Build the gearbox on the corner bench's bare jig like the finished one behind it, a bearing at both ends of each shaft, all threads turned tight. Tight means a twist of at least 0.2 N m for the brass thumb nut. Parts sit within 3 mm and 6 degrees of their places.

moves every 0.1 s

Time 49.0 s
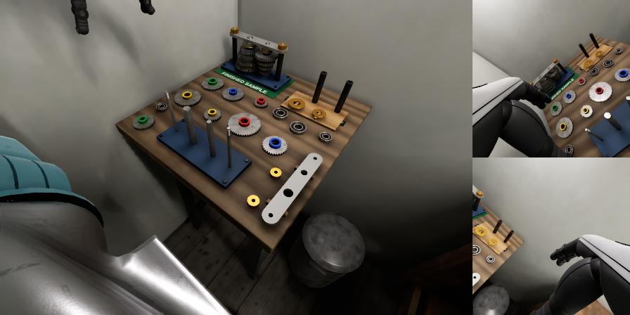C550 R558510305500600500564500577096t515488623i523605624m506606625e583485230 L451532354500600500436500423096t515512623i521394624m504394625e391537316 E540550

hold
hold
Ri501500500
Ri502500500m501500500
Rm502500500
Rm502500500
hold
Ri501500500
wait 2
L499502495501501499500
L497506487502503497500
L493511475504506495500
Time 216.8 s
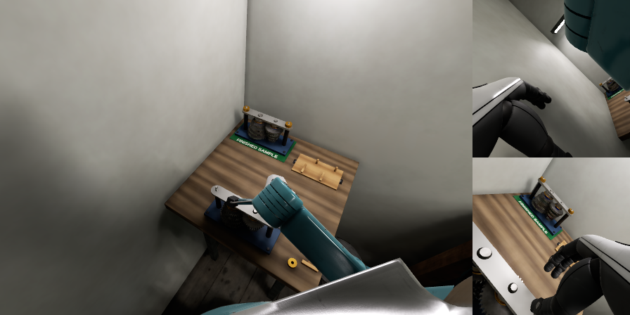C549 R522636326498600500535500594044t515517625i524576625m506576626e568613259 L405555234509584554479554418096t515512623i521394624m504394625e414593174 E484550

R552509486500484499500
R546523488500484499500
R537537490499484500500
R530546492499484500500e545473486
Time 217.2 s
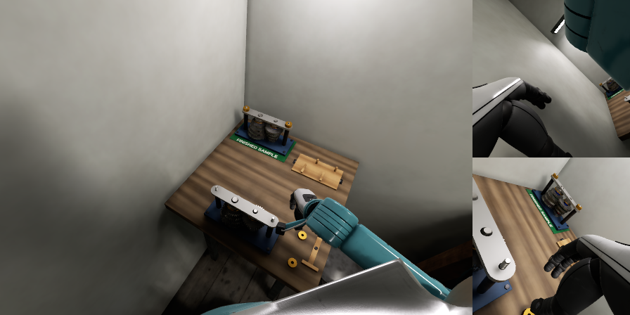C549 R543647321499600499508501600044t515517625i524576625m506576626e594604249 L405555234509584554479554418096t515512623i521394624m504394625e414593174 E484550

R524551494500484500500e534476492
R521551495501485500500e523482497
R516543495501488500500
R510531497500492500500
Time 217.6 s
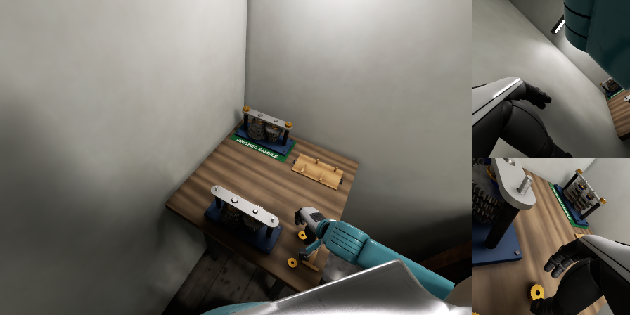C549 R551667318500600500488500599044t515517625i524576625m506576626e605596246 L405555234509584554479554418096t515512623i521394624m504394625e414593174 E484550

R505516499500496500500
hold
R500501500
hold
Rt500505500i500497500m500497500
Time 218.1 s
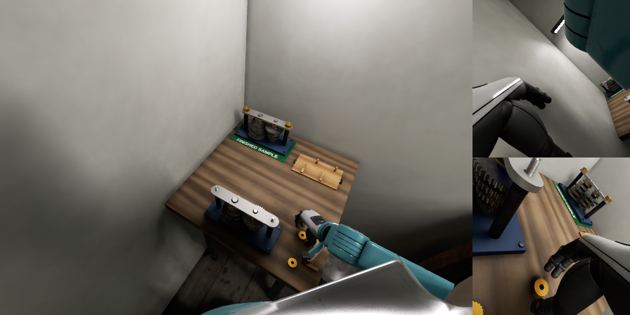C549 R552669318500600500486500599044t515517625i524576625m506576626e605596247 L405555234509584553479554418096t515512623i521394624m504394625e414593174 E484550

R499503501t500507500i500495500m500495500
R499507501i500495500m500495500
R500509501t500505500i500495500m500494500
R500508500t500505500i500495500m500494500
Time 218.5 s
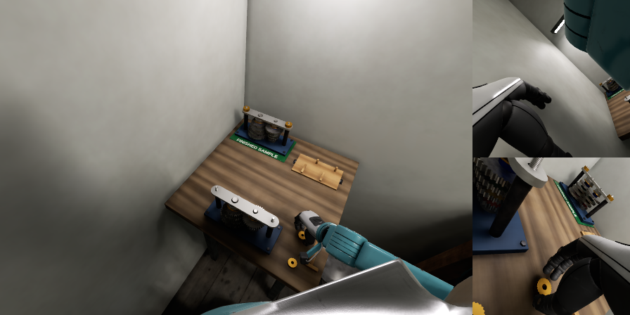C549 R552671319500600500486500599033t515523625i524571625m506572626e604597247 L405555234509584553479554418096t515512623i521394624m504394625e414593174 E484550

R500505500t500505500i500495500m500494500
Rt500505500i500495500m500494500
Rt500505500i500495500m500494500
Rt500500499i500495500m500499500
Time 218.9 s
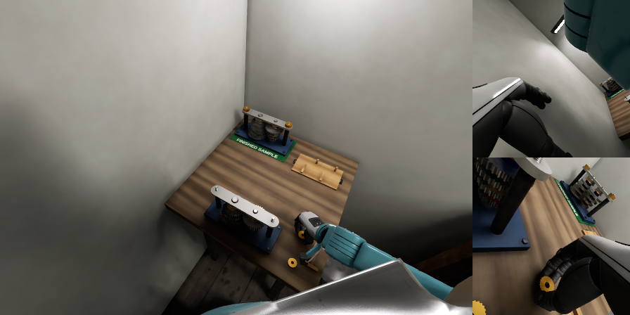C549 R552673319500600500486500599021t515528625i524564626m506565626e604597247 L405555234509584553479554418096t515512623i521394624m504394625e414593174 E484550

Rt500500499i500495500m500500499
Rt500505499i500498500m500496499
Rt501514497i499497498m500493497
Rt502515497i499497498m500493498
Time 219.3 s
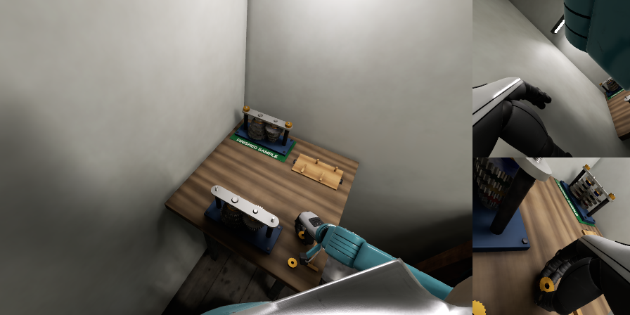C549 R552673319500600500486500599019t515528624i524562626m506563626e604597247 L405555234509584553479554418096t515512623i521394624m504394625e414593174 E484550

Rt502515496i499495498m500493497
Rt501515496i499494498m499492497
R499499500
R498491501500498500500
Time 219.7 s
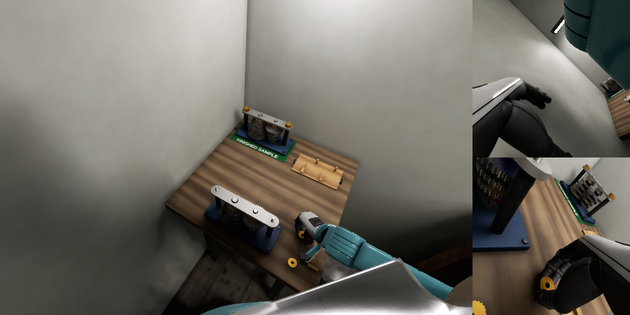C549 R552673319500600500486500599018t515530624i523562625m506564626e604597247 L405555234509584553479554418096t515512623i521394624m504394625e414593174 E484550

R495482502500495500500
R491475504500489500500
R487472505500484500500t501515495m500491496
R485471506500482500500t501517495i499493498m500490496
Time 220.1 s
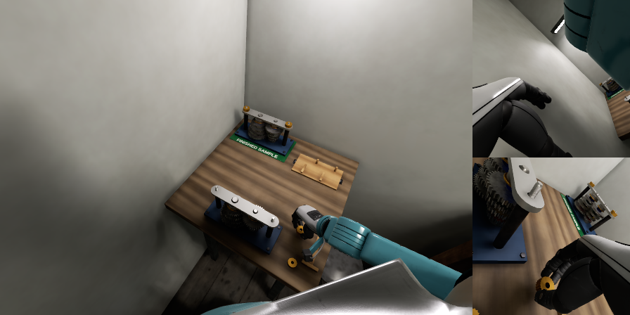C549 R548663320500600500472500596018t515530624i523562625m506563626e609593253 L405555234509584553479554418096t515512623i521394624m504394625e414593174 E484550

R484471506500481500500t501519494i499492498m500489496
R484471506500481501500t501520494i499491498
R485471506500482501500m500489495
R485471506499482500500
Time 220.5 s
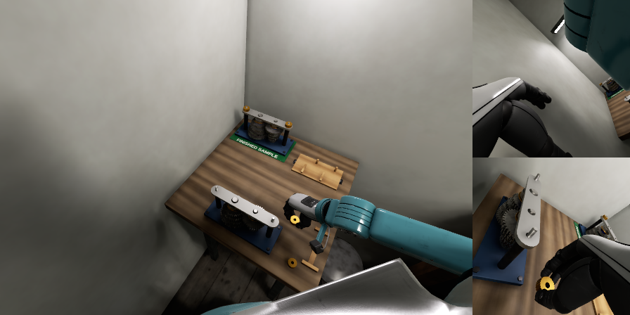C549 R541651323500600500447500585017t515530624i524562625m506564626e615585264 L405555234509584553479554418096t515512623i521394624m504394625e414593174 E484550

R484472506499481500500
R482473507500481500500
R479475508500482501500
R476478509500482501500
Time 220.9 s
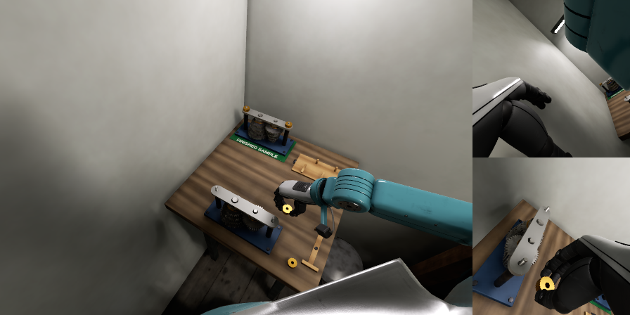C549 R534640325500600500426500567017t515530624i524561625m507563625e615579276 L405555234509584553479554418096t515512623i521394624m504394625e414593174 E484550

R474482510500482500500
R472487511500481500500
R470492511500481500500
R469496511500482501500
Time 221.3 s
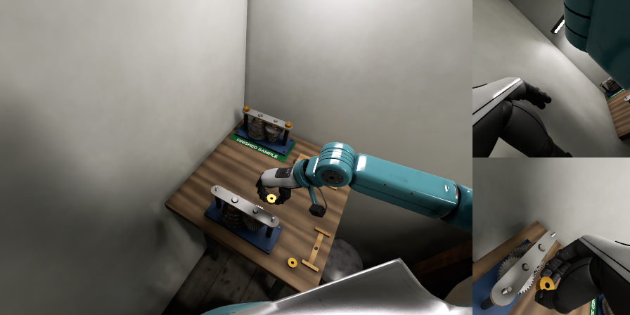C549 R524634329500600500412500547017t515530624i524561625m507563625e607582287 L405555234509584553479554418096t515512623i521394624m504394625e414593174 E484550

R469499511500482501500
R469500512500481500500
R469501512500481500500
R469501512500482500500
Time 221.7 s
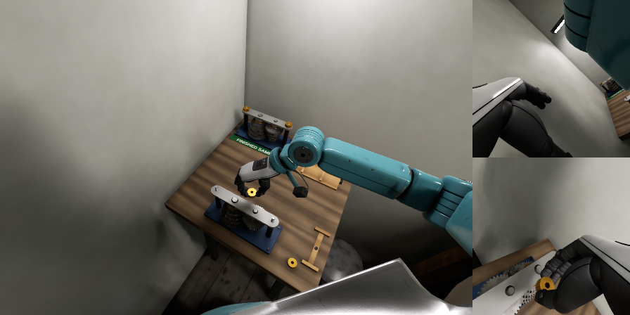C549 R509634335500600500402500518017t515530624i524561625m507563625e594585297 L405555234509584553479554418096t515512623i521394624m504394625e414593174 E484550

R469501511500482500500
R469501511500482500500
R469501511500482500500
R469502511501481500500
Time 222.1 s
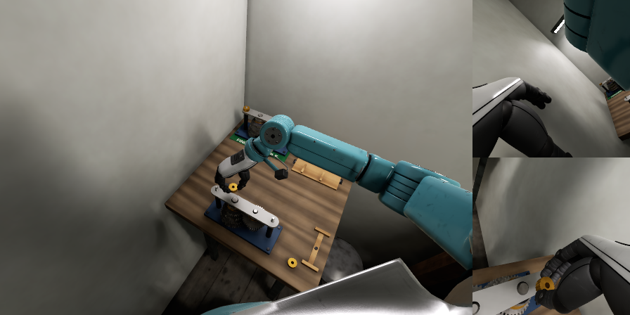C549 R495635339500600499400500491017t515530624i524561625m507563625e578586306 L405555234509584553479554418096t515512623i521394624m504394625e414593174 E484550

R470502511501482501500
R476505509500486500500
R483506507500491500500
R491504503
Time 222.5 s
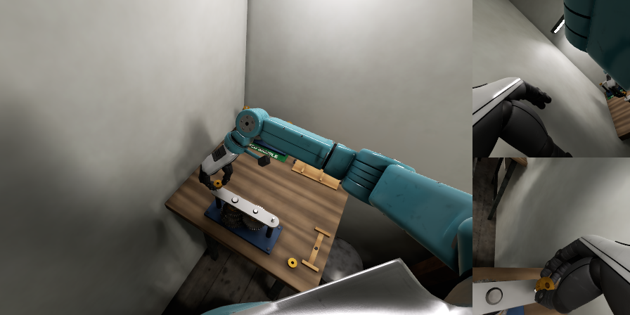C549 R485636343500600499405500470017t515530624i524561625m507563625e563584311 L405555234509584553479554418096t515512623i521394624m504394625e414593174 E484550

hold
hold
R501501500
R501502500
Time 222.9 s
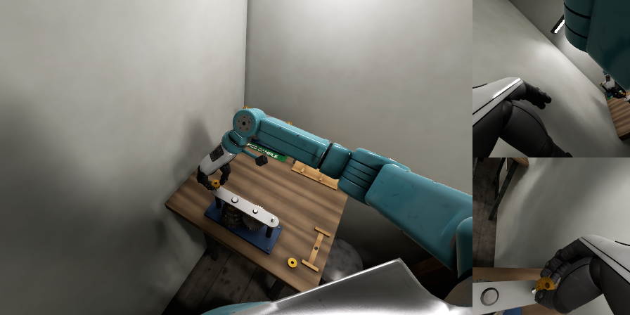C549 R484637344500600500405500469017t515530624i524561625m507563625e562584311 L405555234509584553479554418096t515512623i521394624m504394625e414593174 E484550

R501504500
R501505500
R500505499500499500500
R500505500
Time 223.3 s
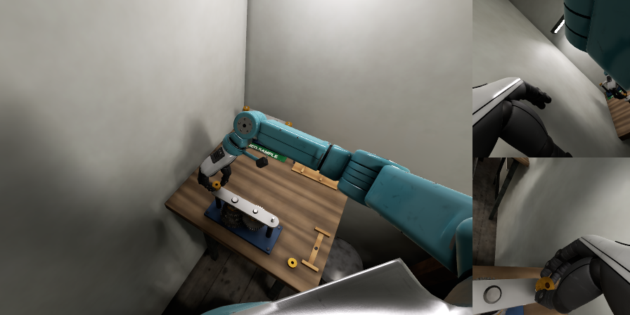C549 R484639343500600500405500469017t515530624i524561625m507563625e562585311 L405555234509584553479554418096t515512623i521394624m504394625e414593174 E484550

R500505500
R501505500
R501505500
R500505500
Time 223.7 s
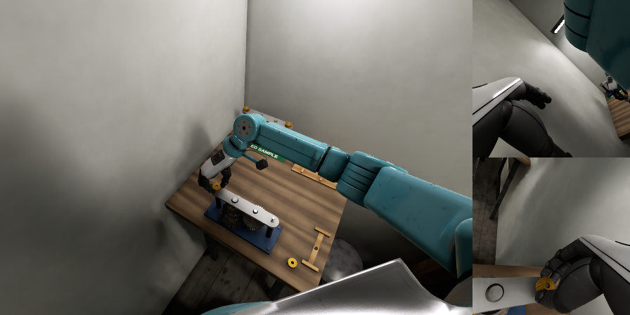C549 R484641343500600500405500469017t515530624i524562625m507564625e561585310 L405555234509584553479554418096t515512623i521394624m504394625e414593174 E484550

R500505500
hold
R500500500
hold
hold
R501500500
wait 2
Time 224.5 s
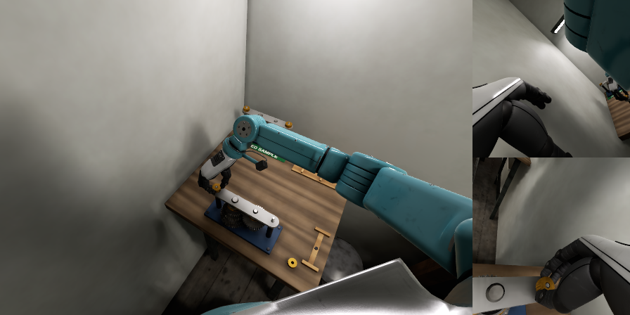C549 R484641343500600500405500469017t515530624i524562625m507564625e561586310 L405555234509584553480554418096t515512623i521394624m504394625e414593174 E484550

R501501500t501513496i499495498m499492497
R501502500t500503499i500499499m500498499
Rt500499500i500501500m500501500
R500503500t500499500i500501500m500501500
R495503500t500498500i500502500m500502500
R490503498t500498500i500502500m500502500
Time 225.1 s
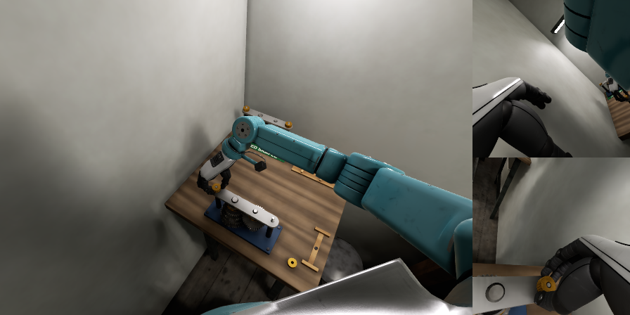C549 R483642343500600499405500469024t515526625i524564625m506566625e560586310 L405555234509584553479554418096t515512623i521394624m504394625e414593174 E484550

R490501493t500494500i500507500m500506500
R493500488m500504500
R492500487t500501499
R489500490t501504499
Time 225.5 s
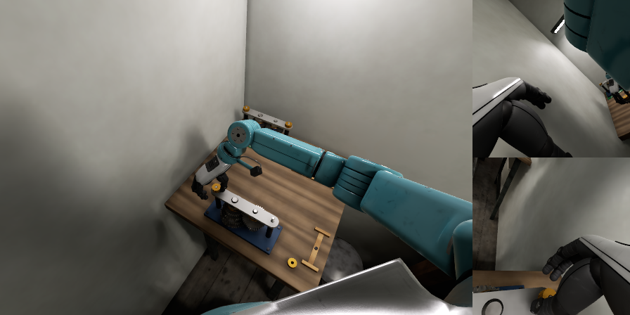C549 R481643339501600500405501469039t515516625i524570625m506571626e559587309 L405555234509584553479554418096t515512623i521394624m504394625e414593174 E484550

R486500494t501507499
R484499498t500510499
R484499505t498512499
R487499511t495512498
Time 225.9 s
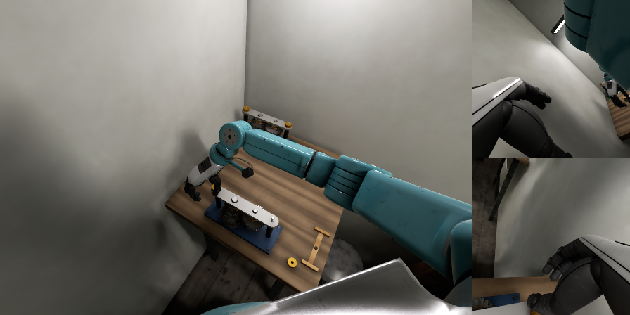C549 R475643339501600499405500469033t523522624i524571625m506571626e555587310 L405555234509584554479554418096t515512623i521394624m504394625e414593174 E484550

R493499514t492510498
R499500516t491504499
R505501514t493499500
R510500511t494495501
